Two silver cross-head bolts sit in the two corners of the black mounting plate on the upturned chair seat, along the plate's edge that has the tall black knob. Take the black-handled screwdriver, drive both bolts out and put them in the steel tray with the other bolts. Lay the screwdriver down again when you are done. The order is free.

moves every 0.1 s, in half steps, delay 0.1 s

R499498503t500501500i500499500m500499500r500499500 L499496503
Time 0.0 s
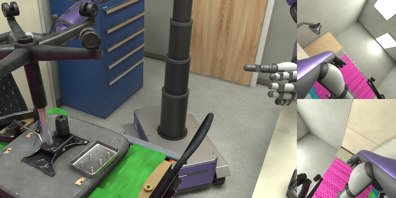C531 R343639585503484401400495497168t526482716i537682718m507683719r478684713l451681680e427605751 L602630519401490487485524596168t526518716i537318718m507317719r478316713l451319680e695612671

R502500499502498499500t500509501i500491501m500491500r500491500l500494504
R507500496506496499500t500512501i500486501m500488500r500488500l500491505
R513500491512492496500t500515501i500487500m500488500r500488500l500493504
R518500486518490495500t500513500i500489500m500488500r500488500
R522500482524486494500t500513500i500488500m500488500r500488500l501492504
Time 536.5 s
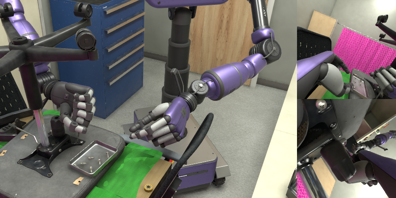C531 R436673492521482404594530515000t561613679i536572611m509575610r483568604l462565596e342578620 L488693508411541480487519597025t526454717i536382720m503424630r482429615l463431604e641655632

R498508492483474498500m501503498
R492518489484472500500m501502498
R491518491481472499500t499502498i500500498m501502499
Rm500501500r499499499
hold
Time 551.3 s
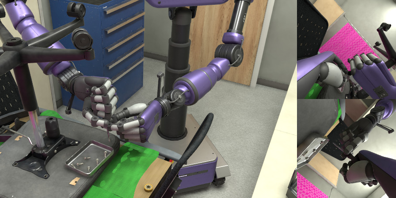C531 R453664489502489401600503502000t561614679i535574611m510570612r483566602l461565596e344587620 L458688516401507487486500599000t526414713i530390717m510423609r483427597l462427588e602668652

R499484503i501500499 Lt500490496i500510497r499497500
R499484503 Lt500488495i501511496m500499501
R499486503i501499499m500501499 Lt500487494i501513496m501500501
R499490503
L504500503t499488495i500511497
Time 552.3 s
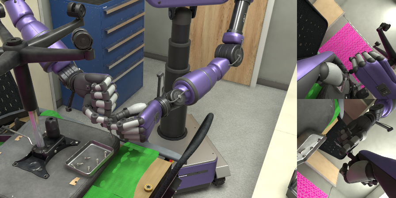C531 R453661489502489401600502501000t561613679i536574611m510570612r483566602l461565596e343585620 L458687516401507487487500599000t525408712i529398715m512421610r482425598l461427588e602668651

R497486504 Lt499486494
R497488504i500499500
Lt506485494i500512496
Rm500502499 Lt504514505i497487504m499503515r500504513l502504512
R498496501 Lt504503501i498498501m499503517r501505515l502505513
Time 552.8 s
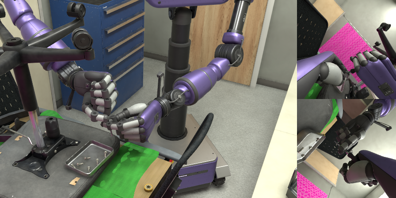C531 R453659490502489401600502501000t561613679i536573611m509570612r483566602l461565596e343583620 L458688516401507487487500599000t524410713i529396716m511422612r482426600l461428591e603668651

Lt502512504i498491503m499502518r500504515l502504513
Lt501497499i500506499m500500505r500501504l501500503
Lt502490497i501512497m500500495r500499495l501499496
Lt502487495i502515496m500500494r500500495l501499495
Rm501500499 Lt501493498i501508498r500500496
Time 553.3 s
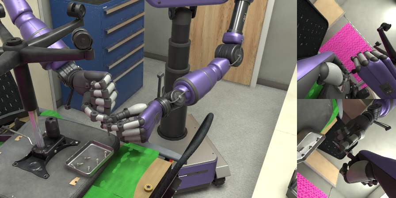C531 R453659489502490401600503502000t561613679i536573611m509571612r483566602l461565596e343582619 L459688516401507487486500599000t527414714i528394718m511424623r483429609l463431598e603668652

Lt500498499i500503499m500500501r500500501l501500501
Lt500501500i500499500m500500503r500500503l500500503
Ri501500499 Lt500502500i500497500
Lt500503500i500496500
Lt500504500i499496500
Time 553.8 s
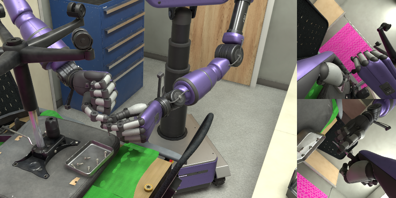C531 R453659489503490401600503502000t561613679i537573611m510571611r483566602l461565596e343582619 L459688516401507487486500599000t527416715i528391718m511424625r483430611l463431601e603668652

Rm500499500 Lt500517501i499489501m500500502r500500501l500500501
Lt501525502i499484501m500500503r500500503l500501502
Lt500529502i499487501m500500503l500501503
Ri499500500 Lt499520502i499495501m500500502r500500503l501500502
Lt499511501i499502500m500500502
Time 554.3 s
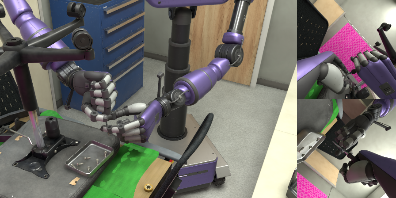C531 R453659489503490401600503502000t561613679i536573611m510570612r483566602l461565596e343582619 L459688516401507486486500599022t527448717i527375719m511424629r483430615l462432603e603668652

Li500505500l501500501
Lt500502500i500507500
Rm499501500 Li500507500
hold
hold
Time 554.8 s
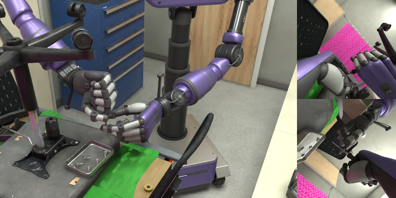C531 R453659489503490401600503502000t561613679i536573611m509571612r483566602l461565596e343582619 L459688516401507486486500599022t526452717i527383719m511424630r483430616l463432604e603668652

L501492502
L503482501499502503500
Rm501500500 L506468499
Ri501500500 L509460500498504505500
L509458500498504505500
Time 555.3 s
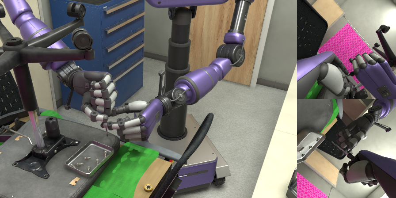C531 R453659489503489401600503502000t561613679i536573611m510571612r483566602l461565596e343582619 L460682516401505487487500599022t526452717i527383719m511424630r483430616l463432604e606667650

L506464499498504505500
L504476500499504503500
hold
Rm500499500 L501496502
L499498503
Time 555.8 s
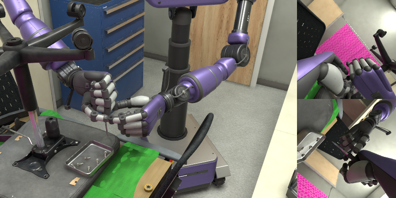C531 R453659489503490401600503502000t561613679i537573611m510570612r483566602l461565596e343582619 L461677516401503490490500599022t526452717i527383719m511424630r483430616l463432604e610666646

hold
Ri499501500
Rm500501500 Lt500496500i499504500
hold
Li500504500
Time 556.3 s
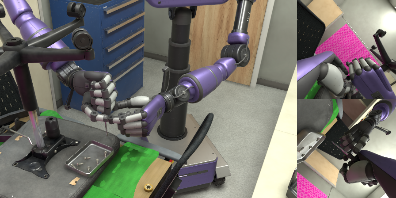C531 R453659489503490401600503502000t561613679i536574611m510571612r483566602l461565596e343582619 L461677516401502490490500599018t526449717i526386719m511424630r483430616l463432604e609666647

Ri500500499 Lt500497500i501505500m499499500
Lt500497500i501505500
Ri501499499 Lt500497500i501505500
Lt500497500i501505500m499500501
Lt500497500i501505500
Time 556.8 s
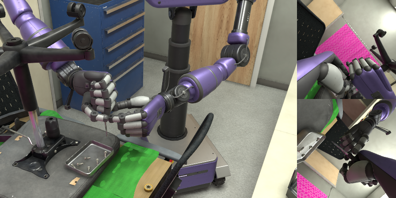C531 R453659489503490401600503502000t561613679i536573611m510571612r483566602l461565596e343582619 L461677516401502490490500599011t527445717i528392720m510424630r483430616l463432604e609666647

Lt500497500i501505500
Lt500496500i500500499m499500500
hold
Rm499500500 Lt500501500i500501500
Lt500491497i501513497m501500497r500500497l500500498
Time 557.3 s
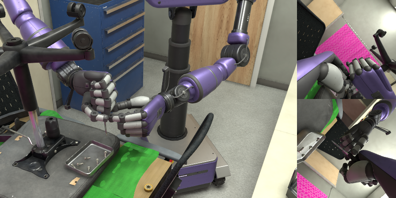C531 R453659489503490401600503502000t561613679i536573611m510571612r483566602l461565596e343582619 L461677516401502490490500599006t527441718i529394719m509424631r483430616l463432604e609666647

Lt502480494i503524493m501501494r500500495l501500495
Ri499500500 Lt503471490i504529489m501501494r500500495l501499495
Li503527490m501500494r500500495l501499496
Rm501500500 Li503528489m501500494r500499495l501499496
Lm501500495r500499495l501499496
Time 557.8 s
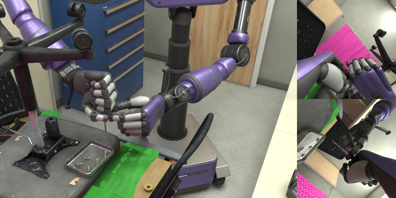C531 R453659489503490401600503502000t561613679i535573611m509571612r483566602l461565596e343582619 L461677516401502490490500599003t526440717i528398719m511424622r483430608l463431598e609666647

Lm500500495r500499495l501499496
Ri501500500 Lm500500495r499499495l500499496
R497494504 Lm500500495r499499495l500499496
R498490505 Lm500500495r499499495l500499496
R498488505 Li505527490m500499495r500498497l500499497
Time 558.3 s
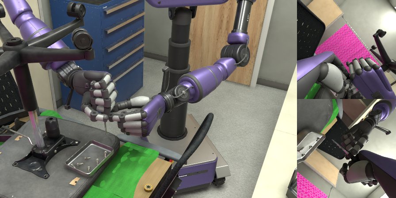C531 R453659490503489401600503502000t561613679i536573611m510571612r483566602l461565596e343582619 L461677516401502490490500600003t526440717i528398719m512423614r483428601l462429591e609666647

R498488505
R498488505 Lm500498497r499497498l500499499
R498490505
R497492504m499499499
hold
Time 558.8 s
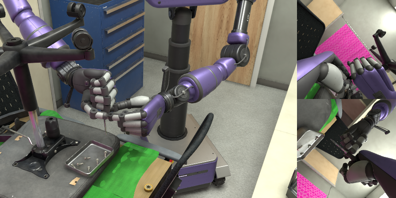C531 R452657490502489401600503502000t561613679i536573611m510570612r483566602l461565596e343580619 L461676516401502490490500600004t527440717i529398719m512421610r482426598l461427589e609666647

hold
Lt502474491i503526490r500499499
Ri499500500m500501500 Lt501487496i501513496
Lt500501500i501500500r500501500l500500501
Lt500502500i500498500r500501500l500500501
Lt500502500i500497500l501500500
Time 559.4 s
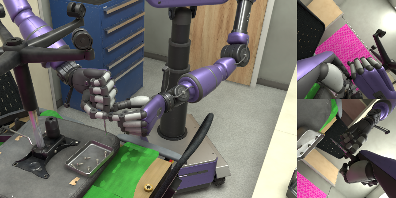C531 R452657490502489401600503502000t561613679i536573611m509570611r483566602l461565596e343580619 L461677516401502490490500599006t527441717i529397719m512421610r482426598l461427589e609666647

Rm501500501 Lt500503500i499496500r500499500l501500500
Lt500508500i499491500m500502505r500501503l501502503
Ri501500500 Lt500510500i499489500m499501508r500502507l501502506
Li498491500m499502514r500505508l502505507
Lr500502510l501502509
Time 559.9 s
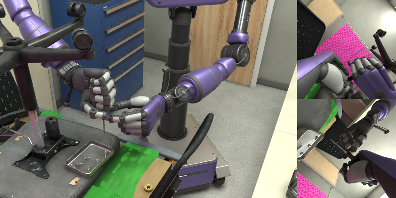C531 R452656490503489401600503502000t561613679i536573611m510570612r483566602l461565596e342579619 L461677516401502490490500599020t526450717i528386719m511423616r483428604l462429594e609666647

Lm500499507l500500506
Lt500501501m500500504r500499506l500499505
Lm500500504r500500504l501500503
Lm500500504r500500503
Lm500500504r500500502l501501502
